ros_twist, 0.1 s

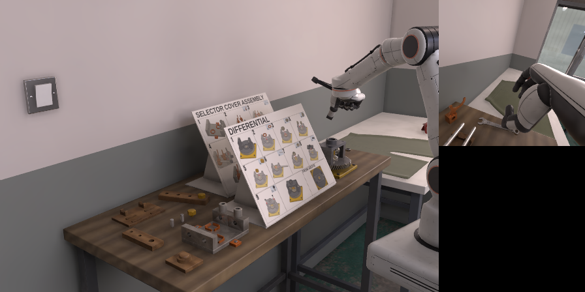R 749 -356 1026, 51 -25 -82, 21 -89 40, 26, tips 24 33 154, 23 100 157, 9 62 106, -14 57 94, -31 55 85. Base. Camera -462 1140 1457, 77 -57 -29, -60 -80 -2

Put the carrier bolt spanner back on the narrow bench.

twist: {linear: {x: -0.010, y: 0.008, z: 0.031}, angular: {x: -0.11, y: -0.21, z: 0.03}}
gripper: {position: 0.026}
thumb: {thumb_x: 0.000, thumb_y: 0.000, thumb_z: 0.000}
index: {index_x: 0.000, index_y: 0.000, index_z: 0.000}
middle: {middle_x: 0.000, middle_y: 0.000, middle_z: 0.000}
ring: {ring_x: 0.000, ring_y: 0.000, ring_z: 0.000}
little: {little_x: 0.000, little_y: 0.000, little_z: 0.000}
cmd_vel: {linear: {x: 0.000, y: 0.000}, angular: {z: 0.00}}
